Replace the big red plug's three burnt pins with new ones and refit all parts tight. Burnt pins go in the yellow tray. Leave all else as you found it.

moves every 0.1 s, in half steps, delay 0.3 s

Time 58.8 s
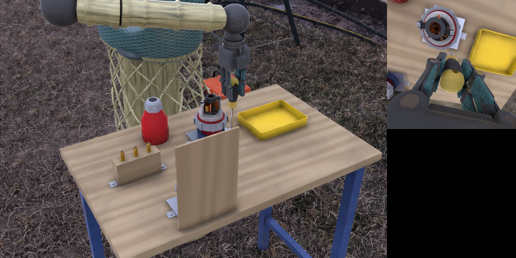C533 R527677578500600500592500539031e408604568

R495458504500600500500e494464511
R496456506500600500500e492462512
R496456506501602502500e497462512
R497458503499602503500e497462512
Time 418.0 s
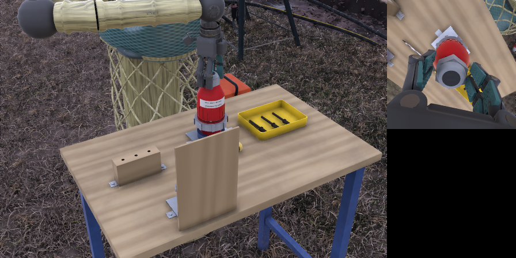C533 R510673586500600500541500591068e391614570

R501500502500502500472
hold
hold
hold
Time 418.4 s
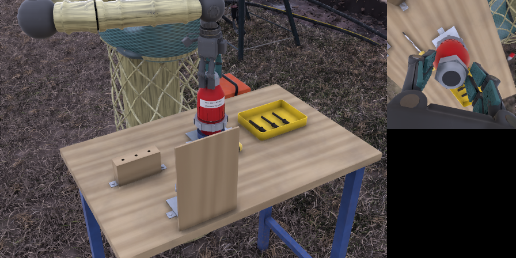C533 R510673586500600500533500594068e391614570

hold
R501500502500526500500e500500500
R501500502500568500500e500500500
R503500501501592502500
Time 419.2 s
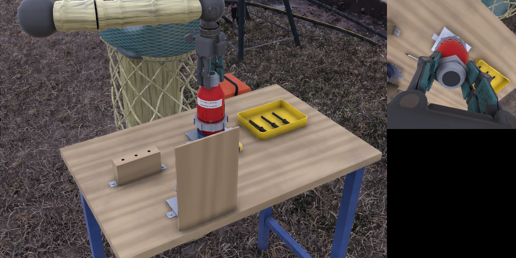C533 R510673587500600500582500558050e391613570

R503500501503600501500
R503500501503600501500e504494500
R502500499503600501500
R504500498503600501500e500494500
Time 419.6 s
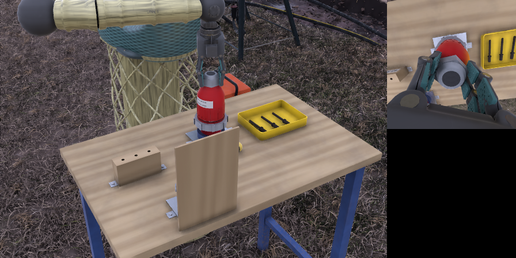C533 R510673587500600499599500486050e391611570

R504500498503602501500
R502500499504600498500e496496502
R502500499504600498500
R501500497502600499500e498498501
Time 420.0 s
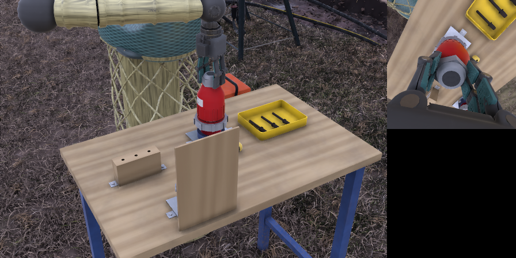C533 R511673587500600499562499421050e392609570

R501500497502600499500
R501500497502600499500e496494502
R501500497504600498500
R499500498504600498500e497492503
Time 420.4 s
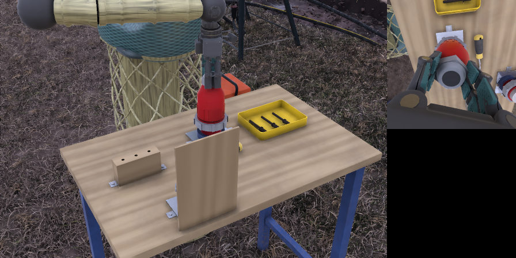C533 R511673586500600499491499400050e392607571

R499500498504600498500e495496502
R499500498504600498500e495498502
R499500498504600498500
R500500500501600497500e495494502
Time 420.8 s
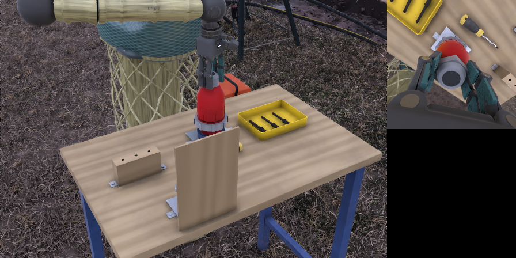C533 R511673586499600499425499434050e392605571

R498500501501600497500
R498500501501600497500e493494503
R498500501501600497500
R498500501501600497500e493494503
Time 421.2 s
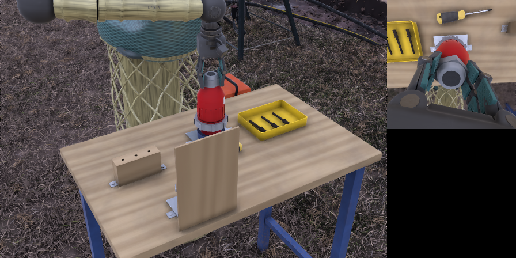C533 R510673586499600499400499495050e392603571

R499500503501594497500
R501500502501558497500e496500502
R501498502501520497500
hold
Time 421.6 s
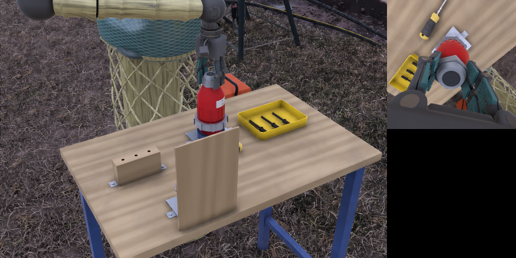C533 R510673586499600499424500565050e392601572

hold
R500498500501500497518
hold
hold
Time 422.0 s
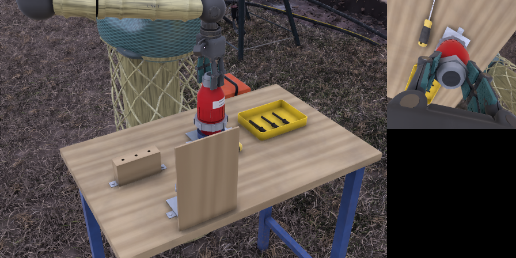C533 R510673586499600500436500577050e392601572

hold
R501500502500492500500
R501500502500458500500
R503500501499420498500e499510498
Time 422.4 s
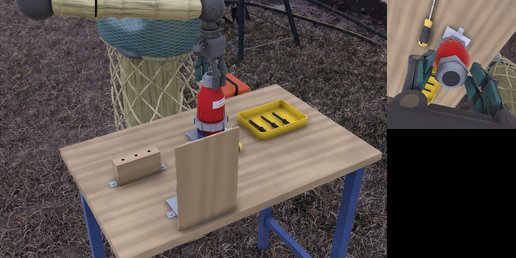C533 R510673586500600500436500577068e391601572

R502500499499402498500
R502500499498400501500e503512497
R502498499498400501500
R503500501500400500500e501512497
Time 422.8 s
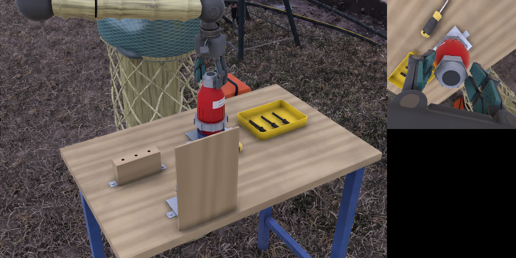C533 R510673586500600500407500536068e391602572

R503500501500400500500
R503500501499400498500e499514498
R503498501499400498500
R501500502500400500500e501512497
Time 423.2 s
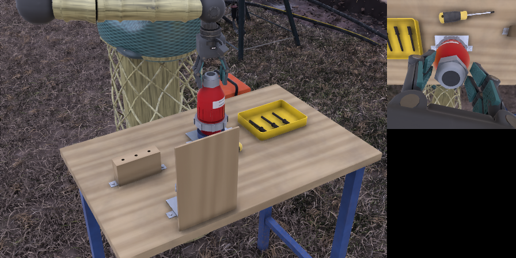C533 R511673586500600500408500462068e391604571

R501500502500400500500
R502502504500400500500e501512497
R502498504497400499500
R501498502499400498500e502508499
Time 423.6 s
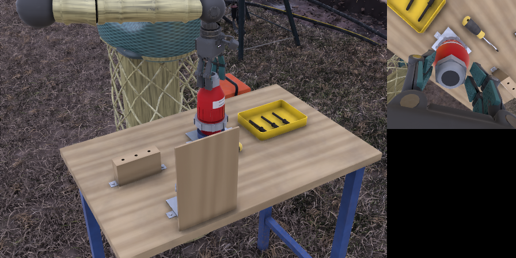C533 R511673586500600501459501409068e391606571

R501500502500400500500e501512497
R501502502500400500500
R501500502499400498500e497510499
R499498503499400498500
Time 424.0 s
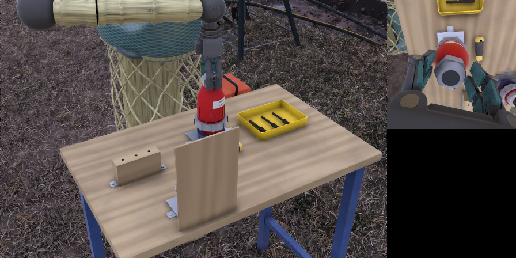C533 R511673586500600501534501406068e391609570

R499500503498400501500e501510497
R499500503498400501500
R501500502500400500500e499510498
R500498500499406498500
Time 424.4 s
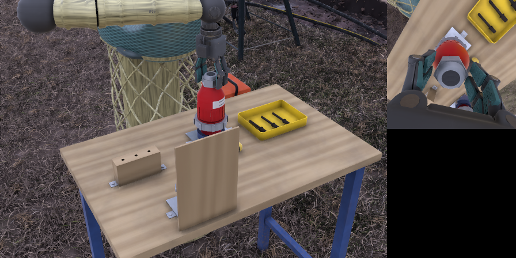C533 R511673587500600501585500447068e391610570

R498500501499442498500
R499500503500480500500
R501500502
hold
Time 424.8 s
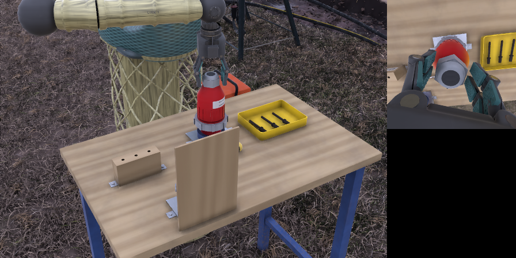C533 R511673587500600500599500514068e391612570

R500498500500502500472
hold
hold
hold
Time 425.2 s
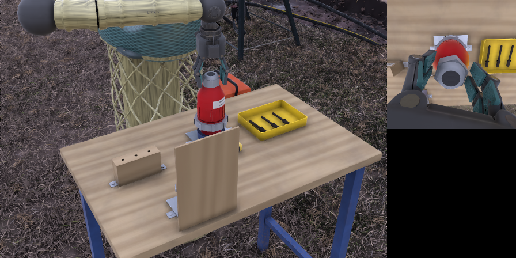C533 R510673587500600500598500517068e391611570

R501500502500506500500
R503500501500542500500e502504499
R503500501500580500500
R503502501501598502500e504494500
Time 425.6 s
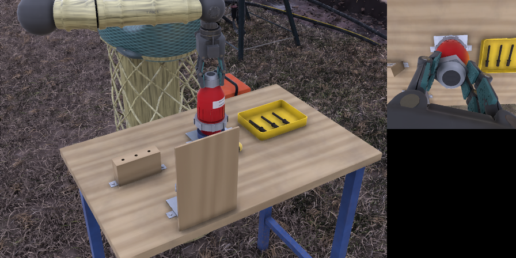C533 R510673587500600500599500516050e391611570

R504502500501602502500e502496499
R504502498501602502500
R504502498501602502500e502494499
R502502499503602501500
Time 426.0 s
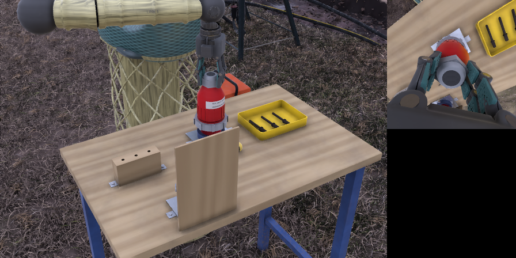C533 R511673587500600500591500458050e391611570

R502502499503600501500e503494501
R501502497503600501500
R501502497503602501500e498492501
R501502497503602501500e500498500
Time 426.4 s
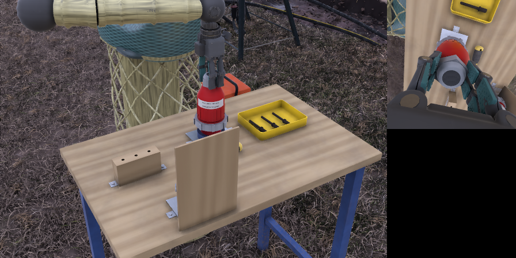C533 R511673586500600499527499404050e391608570

R501502497504600500500
R501502497504602500500e498494501
R501502497504602498500
R499502498504600498500e495496502
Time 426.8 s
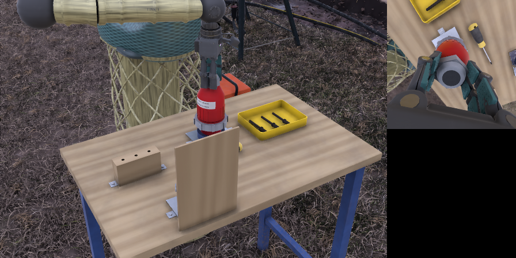C533 R511673586500600499461499408050e391607571

R499502498504600498500
R499502498504602498500e495496502
R499502498504602498500e492500501
R499502498503594497500
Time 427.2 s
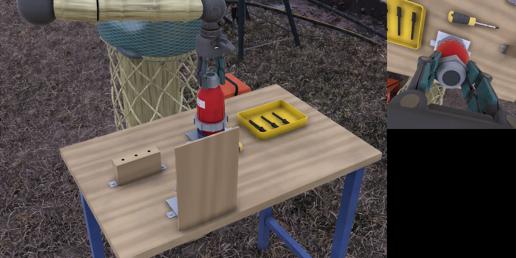C533 R511673586499600499408499460050e392604571

R500500500503564497500e495500502
R500500500501536497500
R500500500501524497500
R500500500501522497500
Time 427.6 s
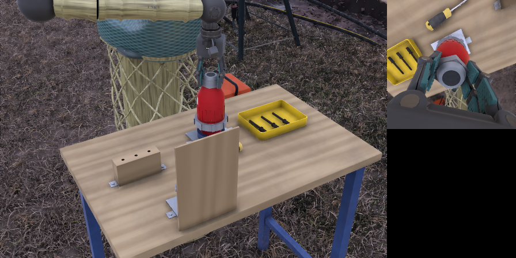C533 R510674586499600499404499529050e392602571

R500500500501522497500
R500500500501522497500
R500500500501516497500
R500500500501512497500
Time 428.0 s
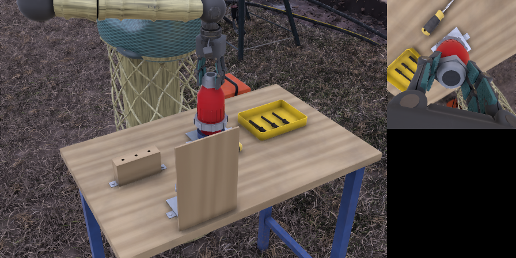C533 R510674586499600499411499546050e392602572

R500500500501510497500
R500500500501512497500e491510500
R500500500500500500500
hold
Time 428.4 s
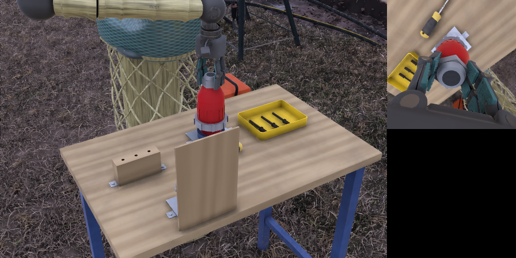C533 R510674586499600500415499553050e392601572

hold
hold
hold
R500500500498500501522
hold
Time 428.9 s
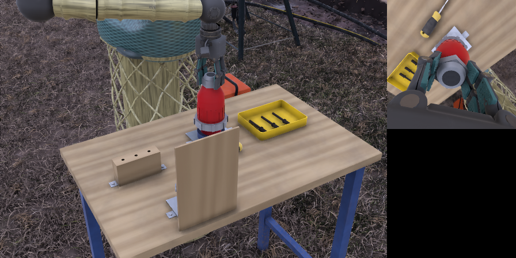C533 R510674586499600500415500553050e391602572

hold
hold
R501490502
R501470502
R500450504
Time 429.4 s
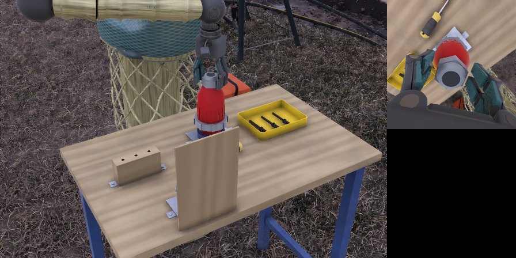C533 R510674586499600499415500553072e392602572

R495436513
R484428533
R468430565e473472517
R453434590e464478518
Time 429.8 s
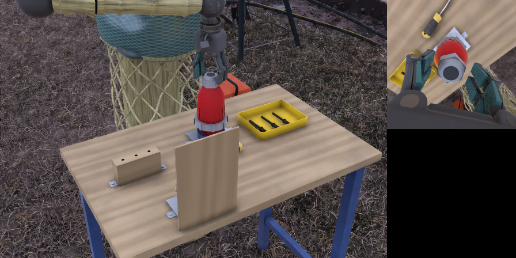C533 R510666586499600499415500553072e391597573

R444440600e462474522
R450448593e468472521
R464462571e479480516
R478476543
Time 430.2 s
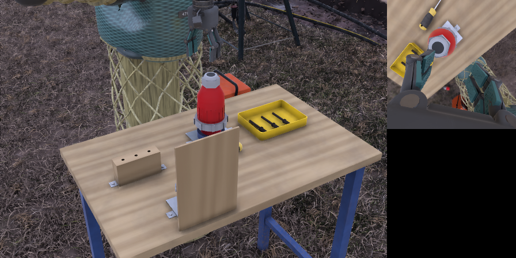C533 R503653599499600499415500553072e385592576

R491490519
hold
hold
hold
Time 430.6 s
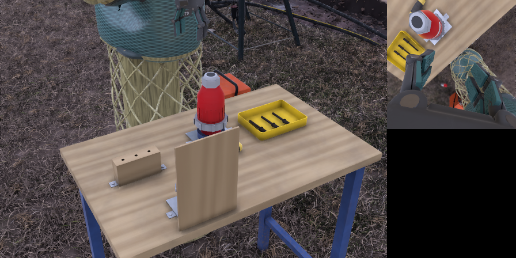C533 R495643614500600498415501553072e380587580

hold
hold
hold
hold
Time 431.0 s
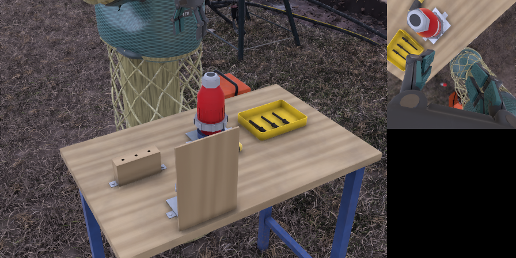C533 R495644615499600499415500553072e380587580

hold
hold
hold
hold
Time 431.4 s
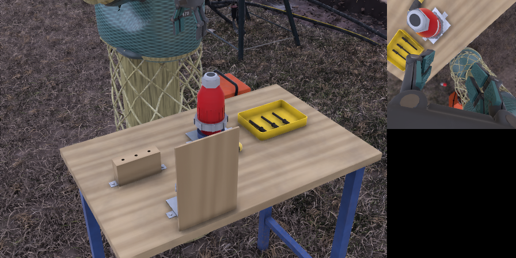C533 R495644615499600499415500553072e380587580

hold
hold
hold
hold
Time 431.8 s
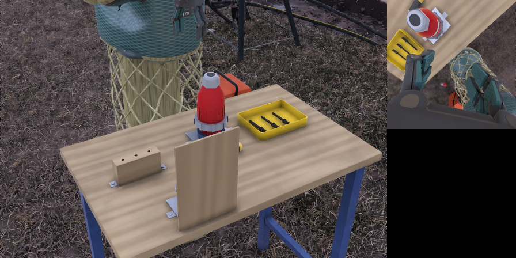C533 R495644615499600499415500553072e380587580

done
